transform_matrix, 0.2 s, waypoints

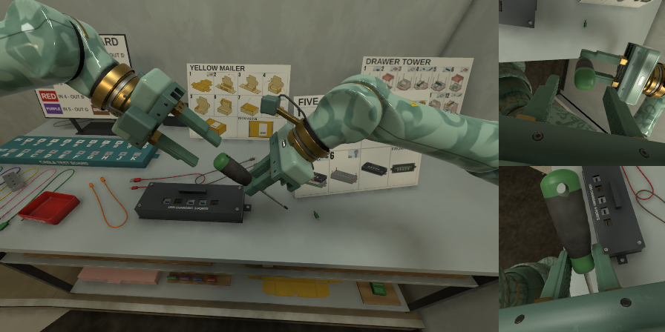R 423 12 200, 0 66 -75, 100 -1 0, 26. L 423 98 278, 1 -70 -71, -1 -71 70, 56. Base. Camera 171 4 475, 74 3 -68, 5 -100 0
right matrix: 0.005 1.000 0.002 0.423 0.752 -0.005 0.660 0.012 0.660 -0.002 -0.752 0.200; gripper: 0.026
left matrix: 1.000 -0.005 0.007 0.423 0.001 -0.711 -0.704 0.098 0.008 0.704 -0.710 0.278; gripper: 0.056
base: 0.000 0.000 0.000

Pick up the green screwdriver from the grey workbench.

right matrix: 0.005 1.000 0.002 0.423 0.751 -0.005 0.660 0.012 0.660 -0.002 -0.752 0.200; gripper: 0.000
left matrix: 1.000 -0.011 0.000 0.423 -0.008 -0.711 -0.704 0.075 0.008 0.704 -0.711 0.259; gripper: 0.052
